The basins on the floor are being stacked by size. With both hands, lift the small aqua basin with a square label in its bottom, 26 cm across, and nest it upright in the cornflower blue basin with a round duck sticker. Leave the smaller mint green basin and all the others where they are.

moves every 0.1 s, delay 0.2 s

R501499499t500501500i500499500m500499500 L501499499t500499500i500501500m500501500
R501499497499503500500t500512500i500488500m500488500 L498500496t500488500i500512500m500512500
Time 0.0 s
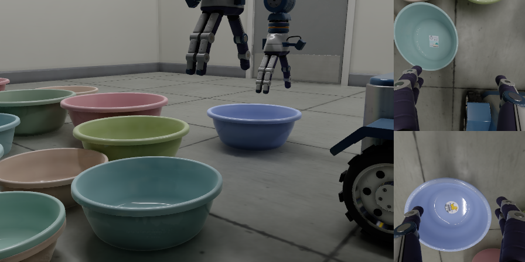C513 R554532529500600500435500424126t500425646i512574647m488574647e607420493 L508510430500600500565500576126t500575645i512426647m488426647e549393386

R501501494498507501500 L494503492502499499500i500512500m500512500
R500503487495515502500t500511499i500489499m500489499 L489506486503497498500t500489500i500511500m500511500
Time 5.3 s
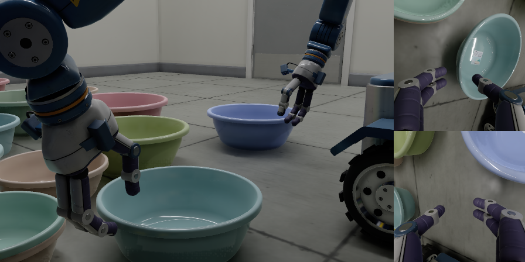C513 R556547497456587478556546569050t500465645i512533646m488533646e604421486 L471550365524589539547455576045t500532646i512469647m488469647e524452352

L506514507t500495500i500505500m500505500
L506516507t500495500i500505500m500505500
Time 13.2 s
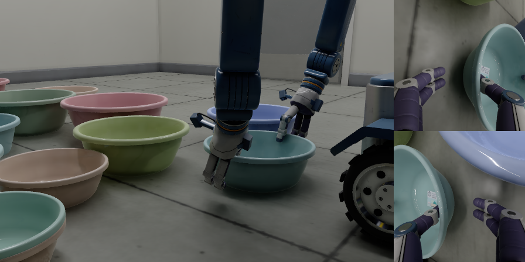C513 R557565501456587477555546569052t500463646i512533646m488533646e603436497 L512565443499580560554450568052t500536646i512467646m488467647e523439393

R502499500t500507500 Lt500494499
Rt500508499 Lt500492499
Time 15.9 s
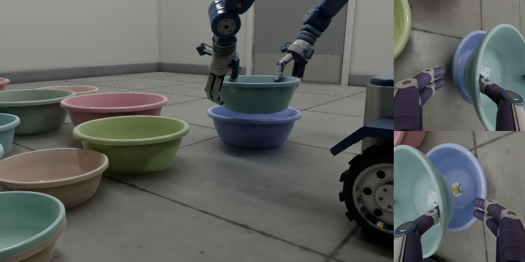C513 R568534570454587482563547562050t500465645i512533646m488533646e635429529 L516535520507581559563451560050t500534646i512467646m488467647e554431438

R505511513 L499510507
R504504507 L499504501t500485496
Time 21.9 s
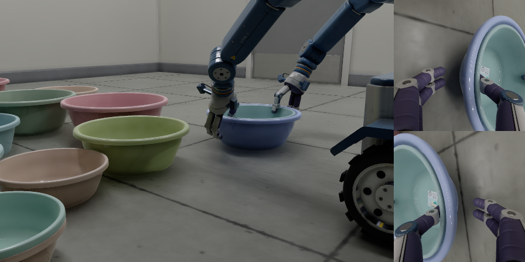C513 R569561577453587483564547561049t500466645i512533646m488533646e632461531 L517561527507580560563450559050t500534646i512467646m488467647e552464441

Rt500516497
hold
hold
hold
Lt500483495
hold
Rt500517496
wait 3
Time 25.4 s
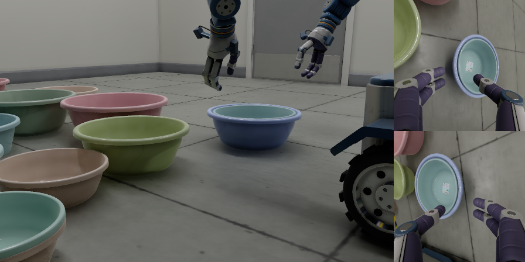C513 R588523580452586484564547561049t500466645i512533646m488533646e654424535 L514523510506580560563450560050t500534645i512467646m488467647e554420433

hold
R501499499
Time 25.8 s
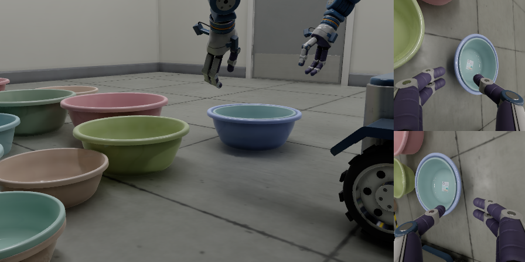C513 R590521581453587483564547561049t500466645i512533646m488533646e656422535 L514521508507580560563450560050t500534645i512467646m488467647e554418432

hold
hold
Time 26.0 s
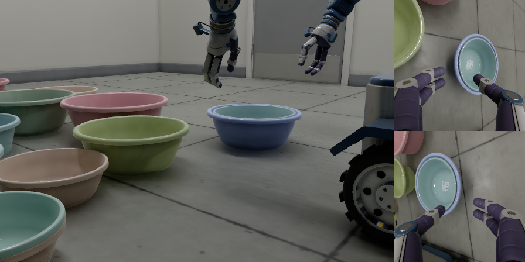C513 R590521581453587483564547561049t500466645i512533646m488533646e656423535 L514521508507580560563450560050t500534645i512467646m488467647e554418432

hold
hold
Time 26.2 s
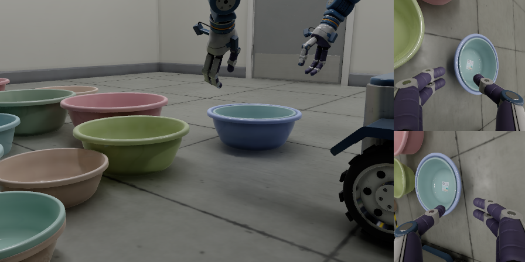C513 R590521581453587483564547561049t500466645i512533646m488533646e656423535 L514521508507580560563450560050t500534645i512467646m488467647e554418432

hold
hold
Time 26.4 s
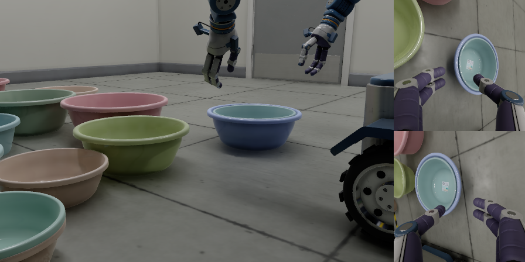C513 R590521581453587483564547561049t500466645i512533646m488533646e656423535 L514522508507580560563450560050t500534645i512467646m488467647e554418432

done
